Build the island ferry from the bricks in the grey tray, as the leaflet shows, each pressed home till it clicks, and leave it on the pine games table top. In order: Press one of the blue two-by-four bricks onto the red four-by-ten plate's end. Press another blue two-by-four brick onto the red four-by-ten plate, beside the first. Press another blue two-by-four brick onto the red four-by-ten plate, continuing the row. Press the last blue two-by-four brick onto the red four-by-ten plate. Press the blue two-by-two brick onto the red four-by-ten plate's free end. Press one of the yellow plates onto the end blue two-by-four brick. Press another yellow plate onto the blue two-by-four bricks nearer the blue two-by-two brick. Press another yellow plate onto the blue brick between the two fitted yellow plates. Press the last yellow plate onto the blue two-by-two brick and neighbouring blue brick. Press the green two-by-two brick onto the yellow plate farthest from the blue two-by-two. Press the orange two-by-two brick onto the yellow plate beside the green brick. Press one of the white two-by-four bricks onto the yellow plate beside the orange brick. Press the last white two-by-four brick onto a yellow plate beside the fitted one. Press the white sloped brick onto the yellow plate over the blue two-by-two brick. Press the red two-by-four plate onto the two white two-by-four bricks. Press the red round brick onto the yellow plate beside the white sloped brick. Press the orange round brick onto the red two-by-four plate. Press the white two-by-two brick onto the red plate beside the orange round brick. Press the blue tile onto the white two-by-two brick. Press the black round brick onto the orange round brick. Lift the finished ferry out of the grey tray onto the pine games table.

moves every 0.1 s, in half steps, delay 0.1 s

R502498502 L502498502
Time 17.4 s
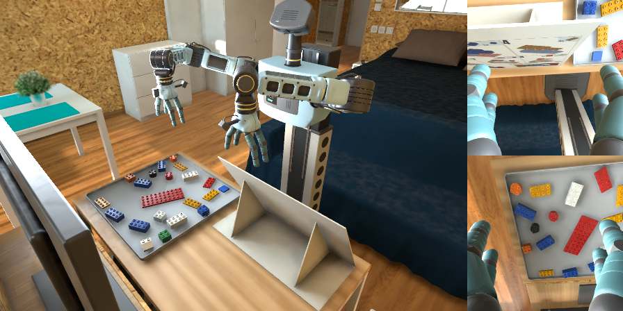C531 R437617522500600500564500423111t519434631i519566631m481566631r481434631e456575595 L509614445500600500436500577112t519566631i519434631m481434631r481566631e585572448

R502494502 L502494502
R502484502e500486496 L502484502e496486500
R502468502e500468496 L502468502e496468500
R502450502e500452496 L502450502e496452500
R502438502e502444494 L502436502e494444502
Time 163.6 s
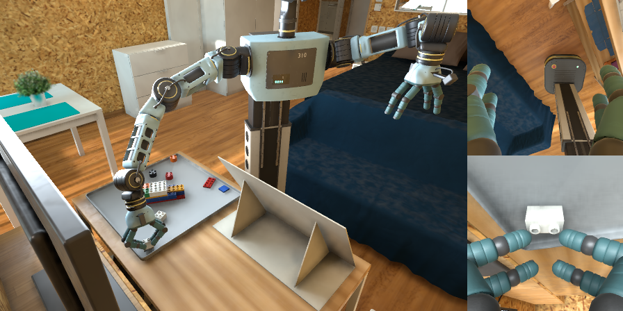C531 R434678410520591464587501550023t519480609i519520609m481513609r481487609e445583488 L631585451500600500403500477112t519566631i519434631m481434631r481566631e661543521

Rm500495500r500505500
Rm500495500r500505500
Rm500495500r500505500
Rt500501500i500499500m500500499r500500499
Rt500503498i500495497m500498497r500502497
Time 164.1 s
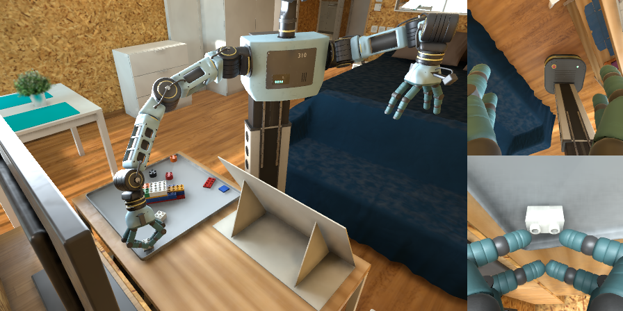C531 R434678410520591464587501550020t519482608i519518608m481507608r481493608e445583488 L631585451500600500403500477112t519566631i519434631m481434631r481566631e661543521

hold
R500496502t500503499m500497498r500503498
R500486502t500503499i500496499m500497499r500503499
R502468502i500495498m500496498r500504498
R502436506500498500500t500504498
R505412516500494500500i500494497
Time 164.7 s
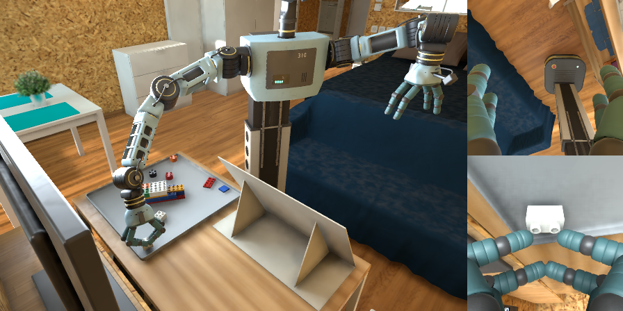C531 R433673410520591464587501550020t519482608i519518608m481506608r481494607e442580490 L631585451500600500403500477112t519566631i519434631m481434631r481566631e661543521

R511412549500476500500i500493496m500495497r500505497
R517428587500454500500t500505497i500492495m500494496r500506496
R523458623502436500500i500491495
R524480641502426498500t500506496i500490494m500493495r500507495
R527494647502422498500
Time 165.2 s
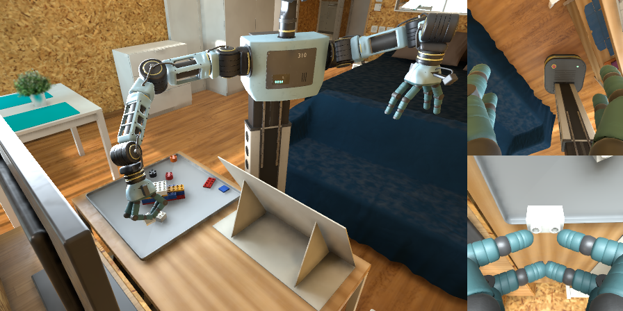C531 R437660428529592472566502575020t519482608i519518609m481506607r481494607e431572509 L631585452500600500403500477112t519566631i519434631m481434631r481566631e661543521

R527498651502422498500t500507496i500489493m500492494r500508494
R527498651502420498500i500488493e485502591
R525498651502420498500t500508495i500487492m500491493r500509493e489502591
R522498645502424498500e495502584
R520500637502428498500e498494572
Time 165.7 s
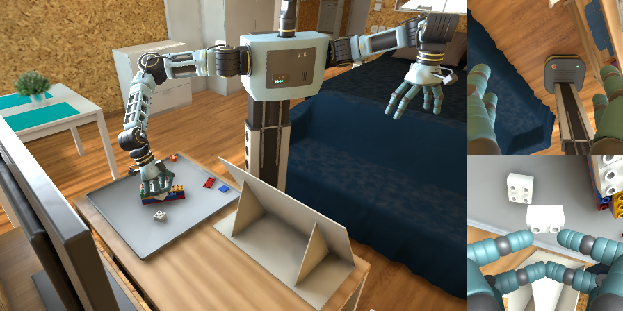C531 R442660463540592495509502600020t519482608i519518609m481505607r481495607e427572530 L631585451500600500403500477112t519566631i519434631m481434631r481566631e661543520

R517504617502440498500
R514510595502450498500
R508512568502464498500i500486491m500490493r500510493
R507512544502476498500
R503508524502488500500t500507496i500488492m500492494r500508494
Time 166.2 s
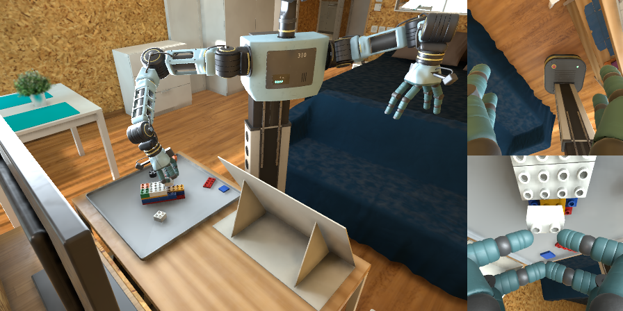C531 R444662479540591507480501598019t519482608i519518609m481505608r481495607e427570539 L631585451500600500403500477112t519566631i519434631m481434631r481566631e661543520

Rt500504498i500492495m500495497r500504497
Ri500493496m500496498r500503498
hold
Rm500496497r500504497
R500500502
R502510502500498502500
R502520502502496504500
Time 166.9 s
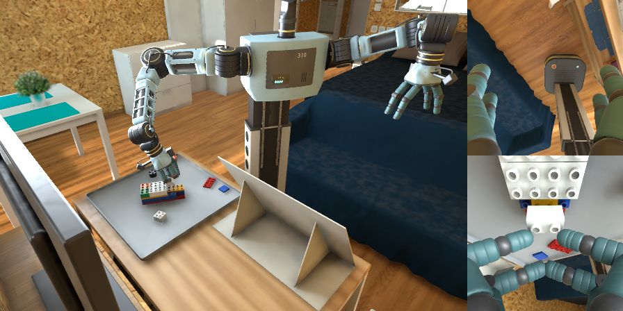C531 R445663480540591508478501598020t519482608i519518609m481506608r481494608e427570539 L631585451500600500403500477112t519566631i519434631m481434631r481566631e661543520

R502526502
R500526502
R498518502
hold
hold
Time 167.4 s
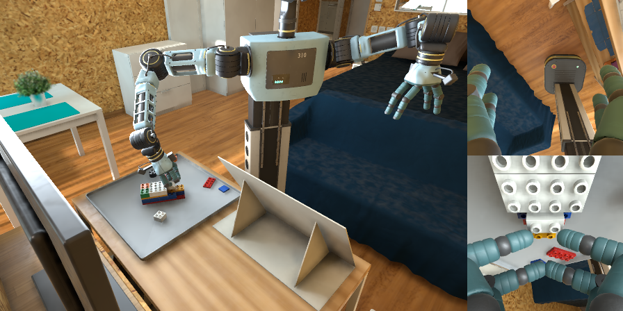C531 R444668480538592510476499597020t519482608i519518609m481506608r481494608e427570535 L631585451500600500403500477112t519566631i519434631m481434631r481566631e661543520

hold
R502498502500502502500
hold
R502500500
R502502502
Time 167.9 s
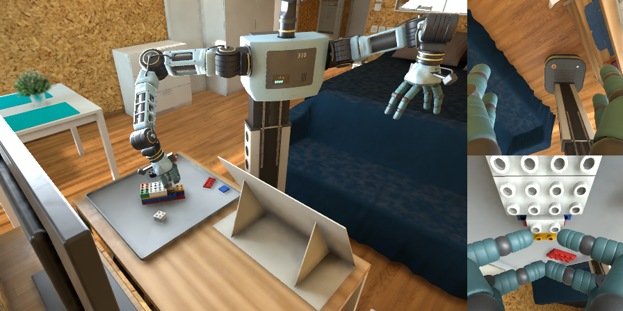C531 R444668480538592510477499597020t519482608i519518609m481506608r481494608e427570535 L631585451500600500403500477112t519566631i519434631m481434631r481566631e661543520

R502504502
R502506502
R502510502
R502514502t500504499i500492495r500505497
R502518502t500505498i500491494m500494495r500506495
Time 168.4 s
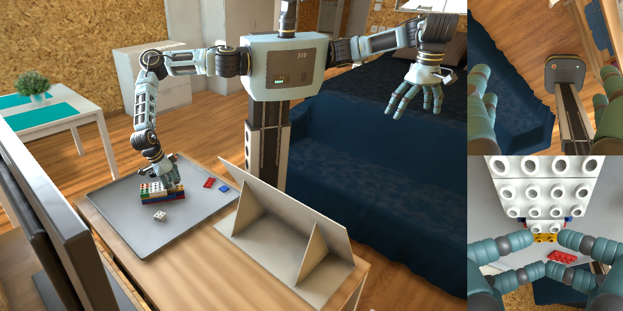C531 R444669480537592510477499597020t519482608i519518609m481506608r481494608e427570534 L631585452500600500403500477112t519566631i519434631m481434631r481566631e661543520

R502518502i500490493m500493494r500507494
R502516504t500506497i500488493m500492494r500508494
R502514504t500507496m500491493r500509493
R502514504500500498500t500508496i500486493m500490492r500510492
hold
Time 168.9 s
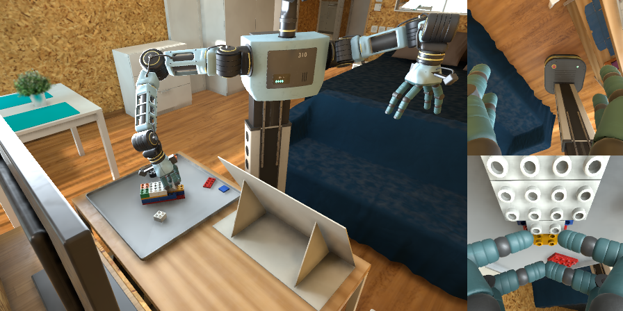C531 R445670480536593509477499597020t519482607i519519607m481505608r481495608e427570533 L631585452500600500403500477112t519566631i519434631m481434631r481566631e661543520

hold
R500506502t500506497i500490495m500493494r500508494
R500500502t500502499i500496498m500497498r500503498
R500496502t500499500i500501500m500501500r500499500e500504504
R500494502t500497500i500503500m500503500r500497500e500504504
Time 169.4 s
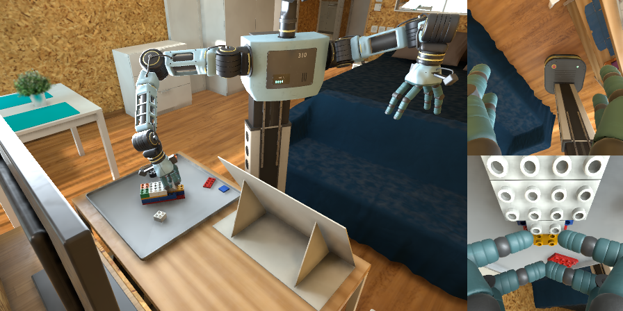C531 R445670480536593509477499597020t519482607i519519607m481506608r481494608e427570534 L631585451500600500403500477112t519566631i519434631m481434631r481566631e661543520

R500492502t500495501i500505501m500505500r500495500e500502504
R502488502t500494502i500505502m500515500r500485500e500500504
R502480504t500498501i500502501m500514501r500486501e501500512
R504468506500498500500i500500501
R517454515500486502500m500505500
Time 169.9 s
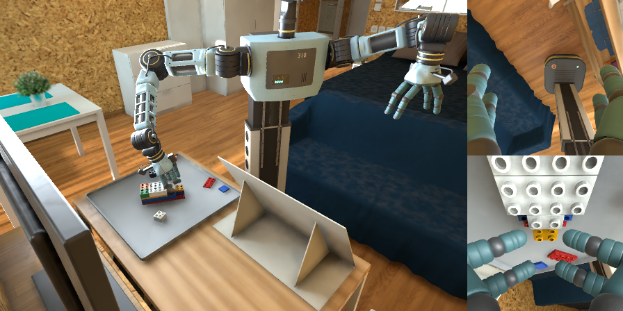C531 R445667480537592509477499597030t519477608i519523608m481521609r481479609e427571537 L631585451500600500403500477112t519566631i519434631m481434631r481566631e661543520

R538446526498468502500r500498500
R565458544498446504500
R585476557496426506500m500501500r500499500e501488512
R596492567494414508500e500490500
R598500568494410506500t500500501e499492486
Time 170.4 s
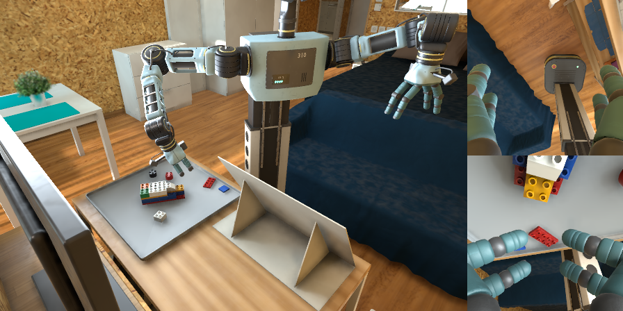C531 R458660489527594520440500580029t519477608i519523609m481523609r481477609e428568541 L631585451500600500403500477112t519566631i519434631m481434631r481566631e661543520

R594510567494414506500e496494472
R586522559494422504500e495502456
R569538548494436502500
R550546535496452500500
R531544522498470498500
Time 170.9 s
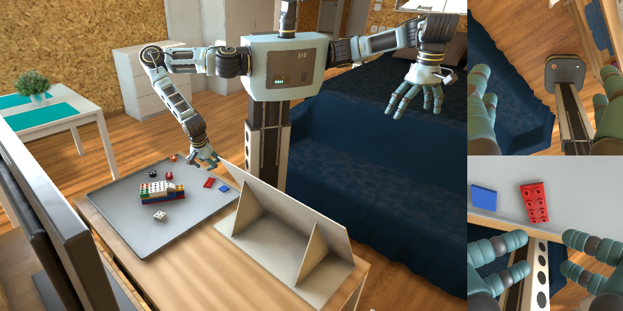C531 R475667501509596526406499535029t519477609i519523609m481523609r481477609e427568532 L631585451500600500403500477112t519566631i519434631m481434631r481566631e661543520

R519532513498484498500
R509518510
hold
R500502504
hold
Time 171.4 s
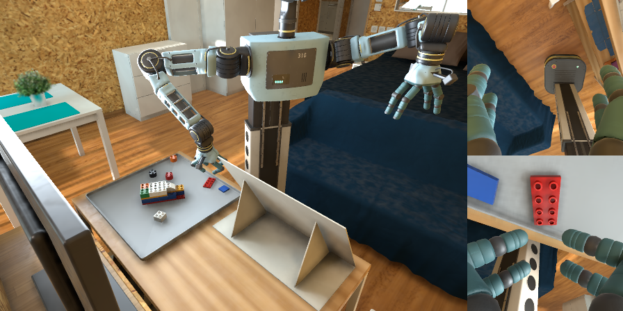C531 R476670503509596526405500530029t519477609i519523609m481523609r481477609e427569528 L631585451500600500403500477112t519566631i519434631m481434631r481566631e661543520

hold
hold
hold
R500500500
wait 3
R500512502
R500526502
R500544502
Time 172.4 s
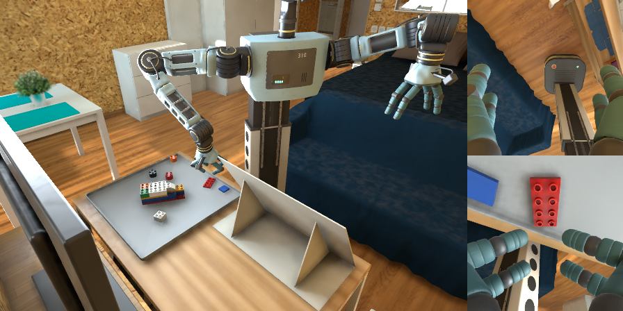C531 R476671502509596526405500531029t519477609i519523609m481523609r481477609e427570526 L631585451500600500403500477112t519566631i519434631m481434631r481566631e661543520

R500552502
R500548502
R500536502
R500520504
hold
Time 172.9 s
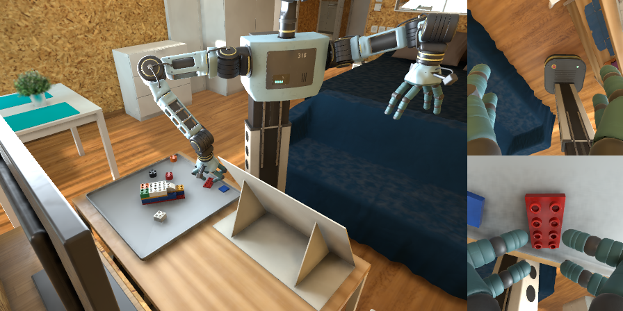C531 R476681502509596527405500531029t519477609i519523609m481523609r481477609e428572518 L631585451500600500403500477112t519566631i519434631m481434631r481566631e661543520

R502502502
hold
hold
Rt500505500i500495500m500495500r500505500
hold
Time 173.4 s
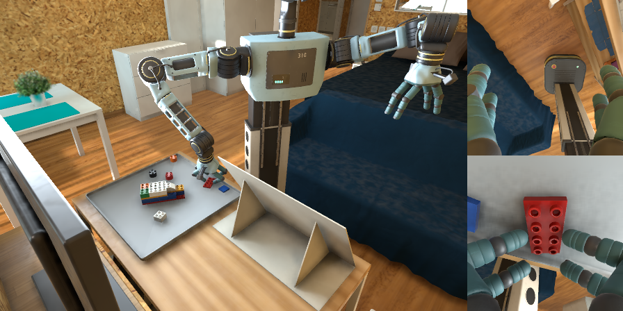C531 R476682502509596526405500531029t519477609i519523609m481523609r481477609e429573517 L631585451500600500403500477112t519566631i519434631m481434631r481566631e661543520

Rt500505500i500495500m500495500r500505500
Rt500500499i500501500m500495500r500505500
Rm500495500r500505500
Rt500499500m500495500r500505500
Rm500495500r500505500
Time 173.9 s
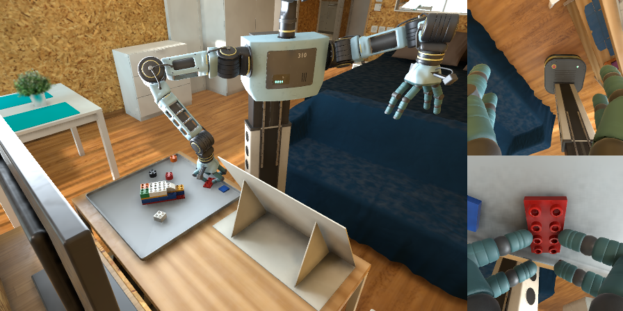C531 R476682502509596526405500531023t519481609i519520609m481515609r481485609e429573517 L631585451500600500403500477112t519566631i519434631m481434631r481566631e661543520

Rm500495500r500505500
Rm500495500r500505500
Rm500495500r500505500
Rm500495500r500505500
Rm500495500r500505500
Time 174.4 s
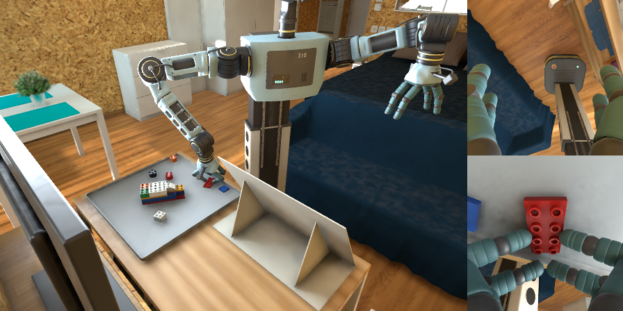C531 R476682502509596526405500531023t519481609i519521609m481508609r481492609e429573517 L631585451500600500403500477112t519566631i519434631m481434631r481566631e661543520

Rt500503498i500495498m500497497r500503497
Rm500498497
R500498502t500504499i500495498m500497497r500503497
R500486502t500503499
R500470502i500495498m500496498r500504498
R500438502t500504498i500494497m500496497r500505497
